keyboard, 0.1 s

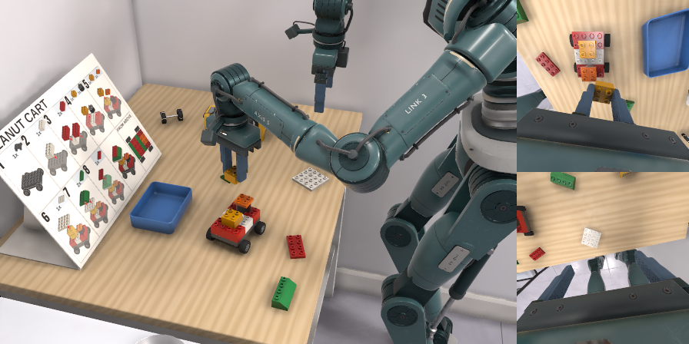R 152 626 1153, 0 100 0, 26 0 97, 110. L -45 711 971, 2 100 1, -74 1 67, 30. Base. Camera 840, 0 59 81, 100 -1 0

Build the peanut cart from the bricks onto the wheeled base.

L> r2 s14 q3 x12
